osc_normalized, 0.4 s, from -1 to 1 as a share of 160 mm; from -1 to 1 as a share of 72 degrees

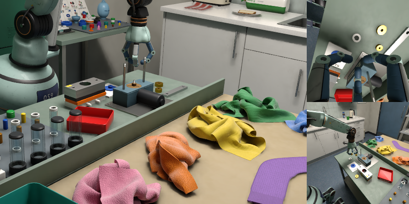R 470 -44 98, 1 0 -100, 98 -19 1, 28, tips 0 -22 132, 19 11 132, -19 11 132. Base. Camera 1171 -1480 570, -37 86 -36, 91 42 6

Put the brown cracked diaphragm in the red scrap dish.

[0.149, -0.352, 0.384, 0.000, 0.000, 0.000, 0.66, 0.000, 0.011, -0.002, -0.007, -0.006, -0.003, 0.008, -0.010, -0.003, 0.000, 0.000, 0.000]
